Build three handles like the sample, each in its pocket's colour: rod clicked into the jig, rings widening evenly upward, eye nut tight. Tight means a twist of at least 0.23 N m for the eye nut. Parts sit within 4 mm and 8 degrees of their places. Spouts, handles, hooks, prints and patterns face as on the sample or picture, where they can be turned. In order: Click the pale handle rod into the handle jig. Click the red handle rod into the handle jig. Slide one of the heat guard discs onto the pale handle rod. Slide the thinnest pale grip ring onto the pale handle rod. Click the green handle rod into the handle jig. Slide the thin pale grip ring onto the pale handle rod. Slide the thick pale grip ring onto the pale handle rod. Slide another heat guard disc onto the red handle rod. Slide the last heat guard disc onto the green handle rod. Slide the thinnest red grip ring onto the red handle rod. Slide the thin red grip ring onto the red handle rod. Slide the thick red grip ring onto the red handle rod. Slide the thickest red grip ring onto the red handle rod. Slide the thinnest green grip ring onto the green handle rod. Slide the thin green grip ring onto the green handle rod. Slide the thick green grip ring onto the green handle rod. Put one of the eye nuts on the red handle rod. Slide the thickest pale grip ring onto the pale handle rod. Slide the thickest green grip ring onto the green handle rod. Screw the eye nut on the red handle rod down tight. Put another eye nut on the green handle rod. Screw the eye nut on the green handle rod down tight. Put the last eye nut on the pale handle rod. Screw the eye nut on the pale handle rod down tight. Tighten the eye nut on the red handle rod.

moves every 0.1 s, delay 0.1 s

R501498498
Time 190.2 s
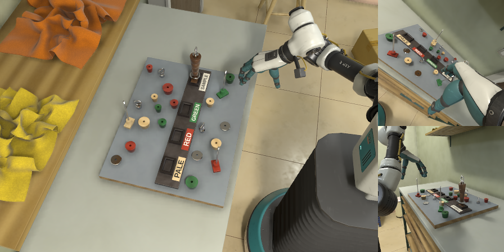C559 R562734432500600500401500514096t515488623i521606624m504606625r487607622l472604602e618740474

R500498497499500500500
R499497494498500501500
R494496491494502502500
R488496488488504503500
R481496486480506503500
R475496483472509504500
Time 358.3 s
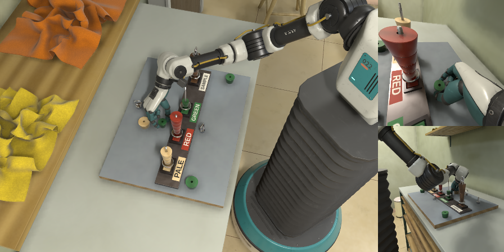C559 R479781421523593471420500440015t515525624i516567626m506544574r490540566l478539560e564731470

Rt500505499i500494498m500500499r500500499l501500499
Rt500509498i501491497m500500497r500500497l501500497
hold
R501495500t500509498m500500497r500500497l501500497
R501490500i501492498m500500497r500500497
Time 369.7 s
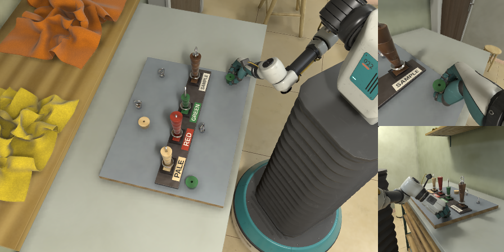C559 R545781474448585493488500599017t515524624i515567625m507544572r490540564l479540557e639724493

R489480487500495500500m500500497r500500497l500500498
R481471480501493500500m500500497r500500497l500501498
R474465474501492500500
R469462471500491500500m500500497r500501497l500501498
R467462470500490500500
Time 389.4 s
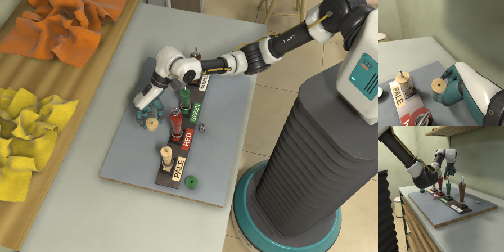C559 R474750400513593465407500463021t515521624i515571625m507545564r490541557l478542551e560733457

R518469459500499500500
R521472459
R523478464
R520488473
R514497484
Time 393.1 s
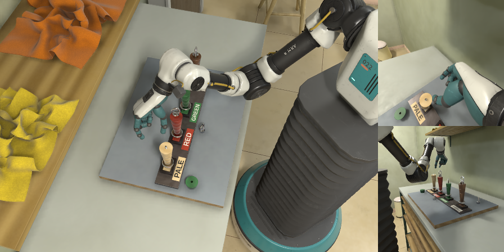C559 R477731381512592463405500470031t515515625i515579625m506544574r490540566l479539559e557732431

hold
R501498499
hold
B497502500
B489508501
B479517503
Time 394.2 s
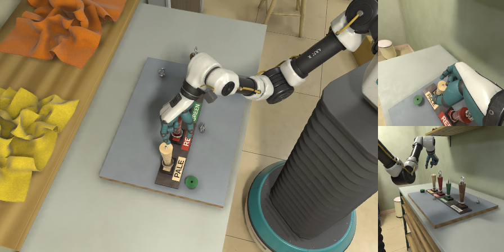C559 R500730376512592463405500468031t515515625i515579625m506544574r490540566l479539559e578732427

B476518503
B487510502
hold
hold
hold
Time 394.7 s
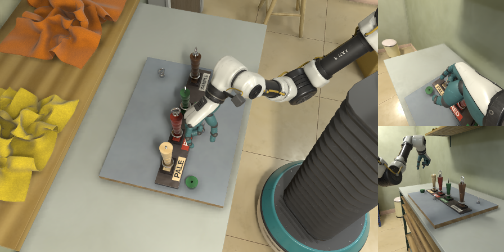C559 R514730374512592464405500467031t515515625i515579625m506544574r490540566l479539559e591731426

hold
hold
hold
hold
hold
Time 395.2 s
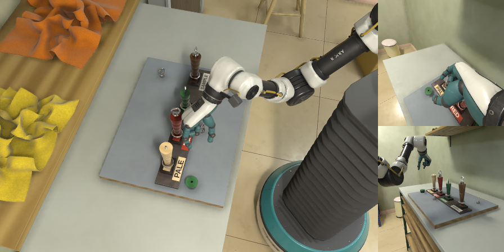C559 R513731374513592463405500467031t515515625i515579625m506544574r490540566l479539559e591732425

hold
hold
hold
R501507498t500497500i500502500
R500518497500501500500
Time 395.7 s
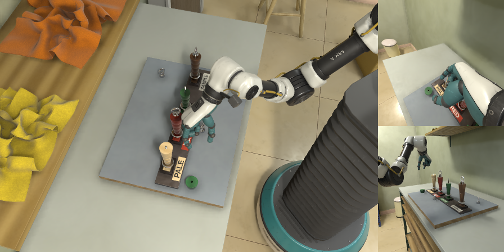C559 R512731374513592464405500467031t515515625i515579625m506544574r490540566l479539559e591732425

R499534493501503500500i500502500
R498545490501506500500
R497553487501507501500
R496554487500507501500
R494553488500505501500
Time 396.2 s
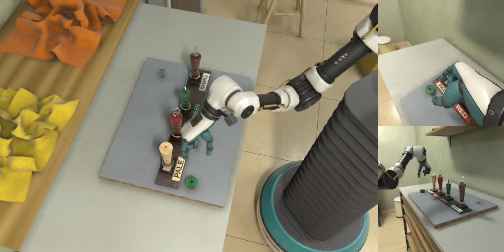C559 R511749371511593464404501473035t515512625i515581625m506544574r490540566l479539559e598736422

R492549490500504501500
R492539492
R495524495
R498510497
hold
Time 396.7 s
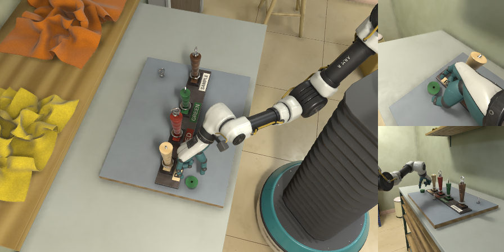C559 R507772366508593463402500479035t515512625i515581625m506544574r490540566l479539559e601737418

hold
R501498500
hold
hold
hold
hold
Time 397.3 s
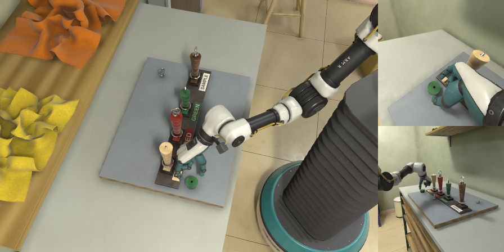C559 R506773366508593463402500479035t515512625i515581625m506544574r490540566l479539559e601737418

R502504497
R502511494501500500500
R502516492
R502515493t500505500i500495500
R502511496
R502506498t500505500i500495500
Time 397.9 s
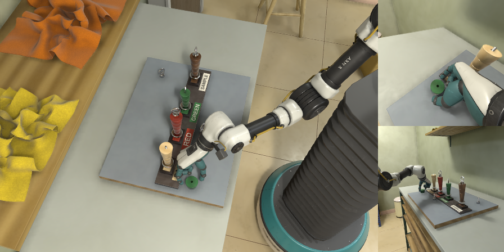C559 R507779363508593464402500479033t515513625i515580625m506544574r490540566l479539559e602737416

Rt500504500i500495500
Rt500504500i500495500
Rt500504500i500495500
Rt500504500i500495500
Rt500501500i500499500
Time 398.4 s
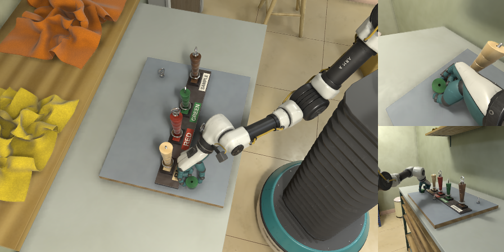C559 R507781363508593464402500479022t515520625i515572626m507544574r490540566l479539559e602737415

Rt500505499i500495499r500500499
Rt501509498i501492498m500500497r500500497l501501498
R502495501
R503488503500501500500t501509498i501491498m500500497r500500497l501500497
R505479510500502500500m500500497r500500497l500500498
R508470520m500500497l500500498
R512465530m500500497r500500497l500500498
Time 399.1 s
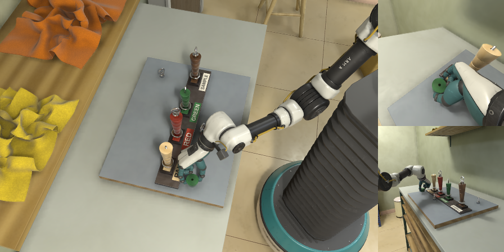C559 R508777364507593464402500480020t515522624i515570625m507544570r490540562l479539556e603738417

R514463537500499500500
R514464540500498500500m500500497r500500497l500501498
R512465542500497500500
R511465543500496499500m500500497r499501498l500501498
R509467543500495499500
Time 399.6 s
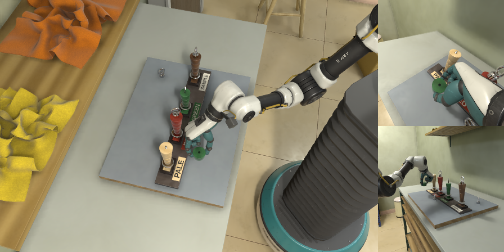C559 R513760383507593464402499479020t515522624i515570625m507544565r491540558l479540553e604741435

R506467544500495500500
R502468545500494500500t500509499m500501499r500501499l500501499
R496469546500494499500
R490472545500494499500
R484477545499494500500r500502499
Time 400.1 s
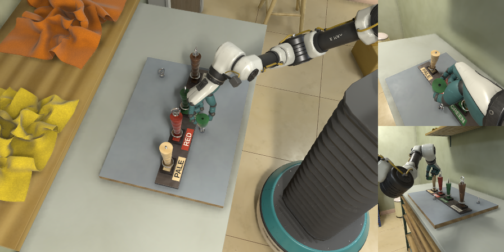C559 R515744406511593465405500470021t515522624i515570625m507545563r490542556l478541551e597729469

R479483545499495500500
R476487546500496500500
R477493545500497500500
R481497539
R488500528
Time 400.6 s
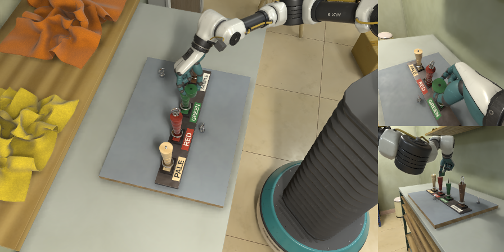C559 R504737429514593466407500462021t514522624i515570625m507545563r490543556l478542551e592705490

R494501516
hold
hold
R501498499
hold
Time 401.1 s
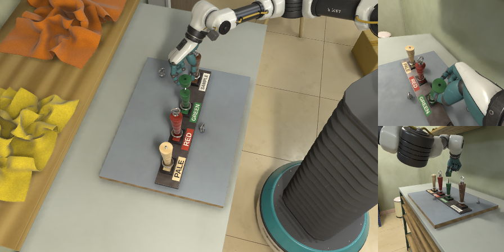C559 R500738437514593465407500462021t514522624i515570625m507545563r490543556l478542551e591701492

hold
R501502499
R501505498499500500500
R501507498
R501507499499500500500
R501507499
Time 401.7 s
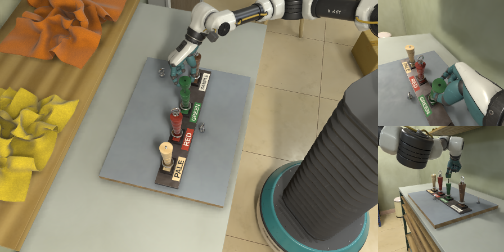C559 R500740437514592465407500462021t514522624i515570625m507545563r490543556l478542551e591703491

R502508499
R501511499
R501514499t501507499i501493499
R501515499t500502500i500498500
R502513499t500499500i500501500
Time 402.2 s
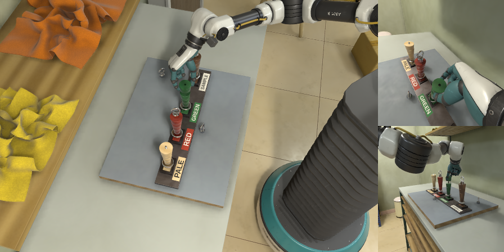C559 R500746437514592464407500462021t514522624i515571625m507545563r490543556l478542551e592706489

R501508499t500497500i500503500
R501502499t500495500i500505500
Rt500494500i500506500m500499505r500498504l500499504
Rt501496500m500498507r500499503l500499503
Rm500498507r500498506l501498506
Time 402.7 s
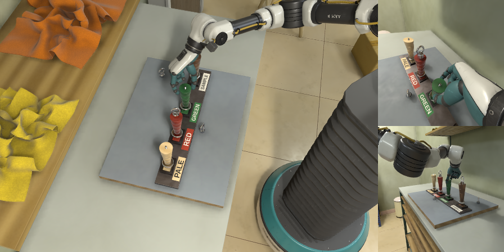C559 R500750437514592464407500462029t514516625i515576625m507544564r490543557l478541552e593709488

R500496502m500500506r500499504l500500503
R498491506r500500504l500500503
R498484505m500501503r500500502l500500502
R501476499r500500502
R501474495r500500502
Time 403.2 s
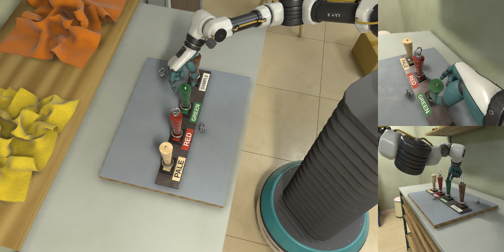C559 R499747438514592464407500462031t515514625i515578625m507543573r490541563l478540558e592707489

R500478494t500501500r500500502l501500501
R499485495r500499501
R499492497r500499501l500499501
hold
hold
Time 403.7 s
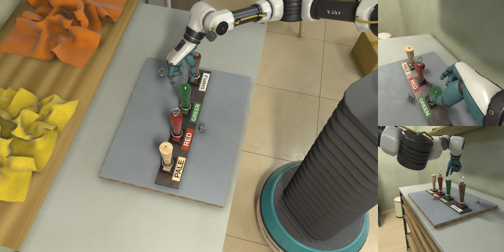C559 R499739436514592464407500462031t515515625i515578625m507544574r490540566l479539559e590704489

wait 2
Rt500497501i500504501
Rt500489501i500513501
Rt500480500i500521500
Rt500478498i500521498
Rt500484497i501513497
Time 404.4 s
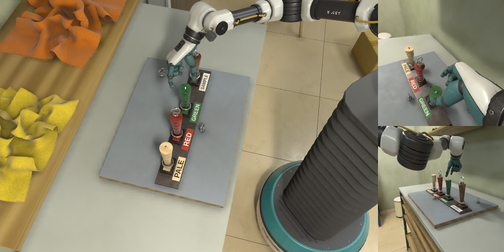C559 R499739436514592464407500462049t515504626i515593627m507544574r490540566l478539560e590704489

hold
hold
hold
hold
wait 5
R501493493503500501500t500506502i499494502
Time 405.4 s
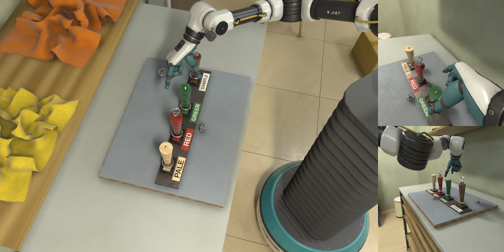C559 R499739437514592464407500462072t515488623i516606624m507544574r490540566l478539560e590704489

R502487484505500502500t500511502i499490502
R503480470509499503500t500509501i500492501
R505479459512499504500i500496500
R509482452514499505500t500503500i500497500
R513490451514499506500t500503501i500496501r500500499
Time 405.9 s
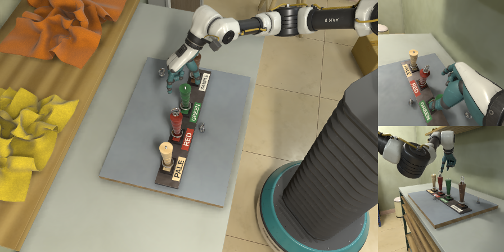C559 R500732425510597477408500461056t515498624i515596625m507544574r490540566l478539560e587711479

R515497456514500506500t500502500i500498500r499500500
R513502463513501506500t500504500i500498500m500500499r500500499l501500499
R509505477511501504500t500508500i500494500m500500497r500500497l501501497
R505505488508501503500t500498500i500502500m499500500r500500501l501500500
R503503496t500496499i500503499r500500501l500500501
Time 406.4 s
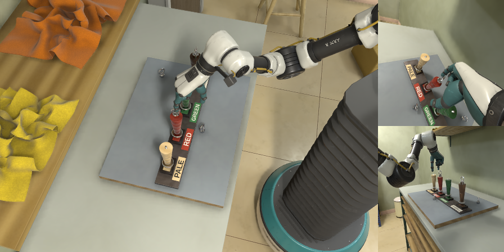C559 R505732408501600498408500462046t515505625i515589626m507544572r490540564l479539558e587728448

Rm500500502r500500502
hold
hold
R501498499
hold
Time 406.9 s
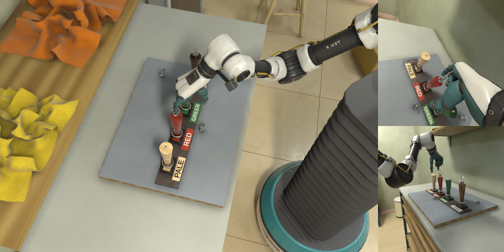C559 R505733407500600500407500462053t515500624i515593625m506544574r490540566l479539559e588729444

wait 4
R502498500
hold
hold
hold
R501504500
R500509501501500500500
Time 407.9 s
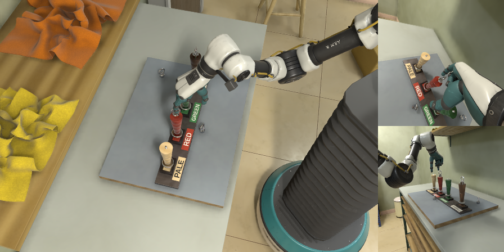C559 R505733407500600500407500462053t515500624i515593625m506544574r490540566l479539559e587729445

R500511501501499500500
R499510501500498500500
R496506502500497500500
R493502504500496501500
R491498508500496501500
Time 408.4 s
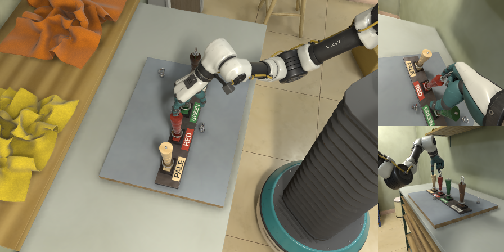C559 R503738408500600500409501459053t515500624i515593625m506544574r490540566l479539559e589730446

R493498513500496500500
R498497516500497500500
R504498517500497500500i499500500
R510498514500497500500
R514498510500497500500i498499501
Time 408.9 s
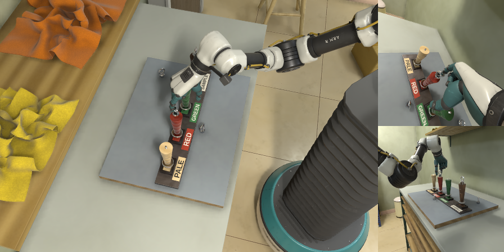C559 R501738415500600500412500453054t515500624i517595625m506544574r490540566l479539559e587727454

R517499503500497500500i498496501
R517499495500497500500i498494501
R512498488500496500500i500492501
R506498483500496500500i501494501
R497498483500496500500
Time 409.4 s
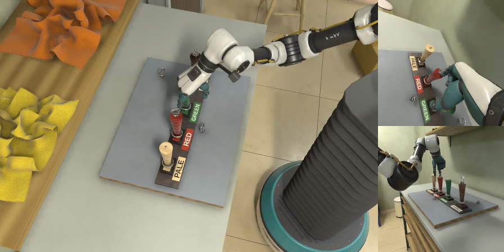C559 R507738415500600500414500448052t515500624i513590626m506544574r490540566l479539559e590727460

R490499486500496500500i502501500
R485499493500496500500i502503500
R484499501500496500500i502506500
R486499509500496500500i501507499
R490498515500497500500i500507499
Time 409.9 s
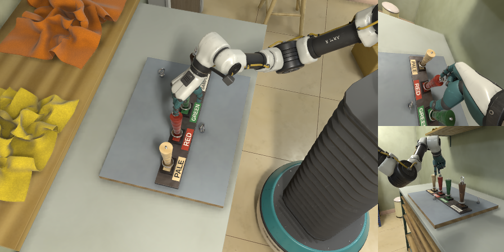C559 R502739411500600500418500442051t515500624i517588627m506544574r490540566l479539559e587726453

R497498517500497501500i498507499
R504498517500497501500i498506499
R511498513500497500500i498502499
R516498508501497500500i497499500
R517498500501497500500i497495500
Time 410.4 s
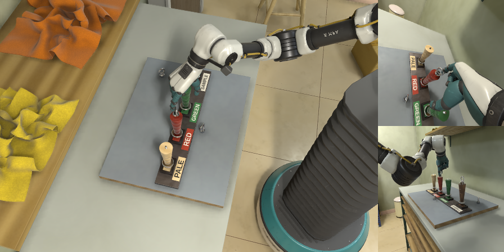C559 R501739418500600500422500437057t515500624i516601624m506544574r490540566l479539559e586723462

R516498493500497500500i498492501
R511498486500496500500i501491502
R504499483500496500500i502492502
R496499483500496500500i502496501
R489499488500496500500i502501500
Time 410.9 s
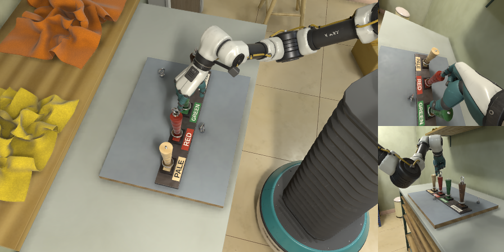C559 R506739414500600501425500433051t515500624i513589626m506544574r490540566l479539559e588724462

R484499495500496500500i502504500
R483499503500496500500i502507499
R487499510500496500500i500508499
R492498515500497500500i499508499
R499498517500497500500i498507499
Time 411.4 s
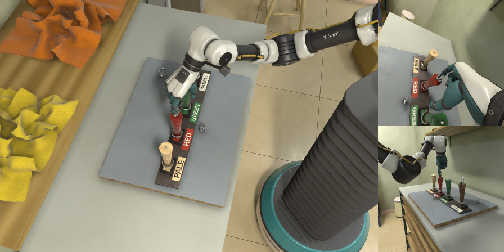C559 R499739414500600500431500428052t515500624i518590626m506544574r490540566l479539559e583722456

R505498517500497500500i498505499
R512499512500497500500i498500500
R516498506500497501500i497496500
R517498498500497500500i498493501
R515498491500497500500i500491502
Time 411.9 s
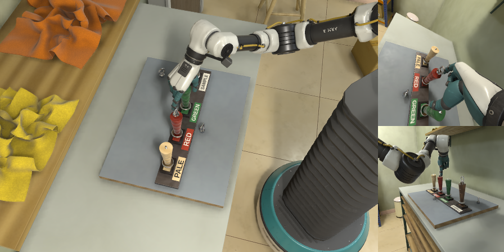C559 R502739420499600500435500424057t515500624i513601623m506544574r490540566l479539559e585719466

R509498485501496500500i502491502
R502499482501495500500i502495501
R494499484500495500500i502499500
R487499489500496500500i502503500
R484499497500496500500i501505500
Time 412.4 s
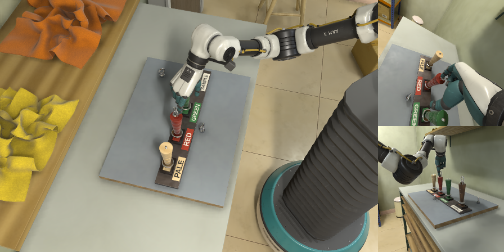C559 R503739414499600500440500420050t515500624i515586626m506544574r490540566l479539559e585721461

R484499504500496500500i500507500
R488499512500497500500i499507499
R493499517500497500500i499507499
R500498518500497500500i498506499
R507498515501497500500
